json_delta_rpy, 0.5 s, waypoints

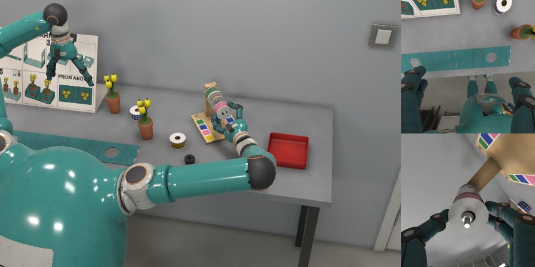R 585 -319 125, 77 63 0, -45 55 -71, 50, tips 0 -34 145, 12 33 146, -12 32 146. L 408 163 289, 0 0 -100, 0 -100 0, 126, tips 0 75 145, 12 -74 147, -12 -74 147. Base. Camera -768 -719 1272, 70 25 -66, 32 -95 -2

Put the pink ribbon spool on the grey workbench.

{"right": {"position": {"x": -61.7, "y": -43.9, "z": -0.6}, "rotation": {"roll": -5.2, "pitch": 6.0, "yaw": 0.1}, "grip": 0.27, "thumb": {"thumb_x": 0.0, "thumb_y": 13.1, "thumb_z": -2.7}, "index": {"index_x": 0.0, "index_y": -10.7, "index_z": -2.0}, "middle": {"middle_x": 0.0, "middle_y": -9.9, "middle_z": -2.0}}, "left": {"position": {"x": 0.3, "y": 0.0, "z": -0.5}}, "base": {"forward": 0.0, "left": -0.1, "turn_left": 0.0}}
